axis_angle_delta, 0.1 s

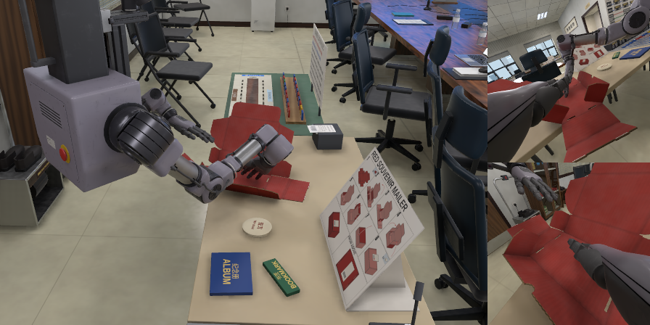R 524 -21 814, -58 19 -80, 58 78 -23, 29, tips 56 104 74, 30 143 97, 5 153 102, -20 142 100, -45 124 83. L 489 250 868, -9 -35 -93, -48 84 -27, 30, tips 56 -104 75, 30 -143 97, 5 -153 102, -20 -145 98, -44 -120 88. Base. Camera -438 -1060 1664, 60 64 -47, 73 -68 1

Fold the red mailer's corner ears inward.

right position: -0.9 -1.1 -1.4; rotation: -0.54 0.81 -0.23 7.6; thumb: 0.0 0.0 0.0; index: 0.0 -0.1 0.1; middle: 0.0 0.0 0.0; ring: 0.3 -2.5 1.8; little: 0.0 0.0 0.0
left position: -0.3 -0.2 -0.2; rotation: -0.31 0.94 -0.15 0.1; thumb: 0.0 0.0 0.0; index: 0.0 0.1 0.0; middle: 0.0 0.1 0.1; ring: 0.0 0.0 0.0; little: -0.1 -0.2 -0.3
base: 0.3 -0.6 0.0
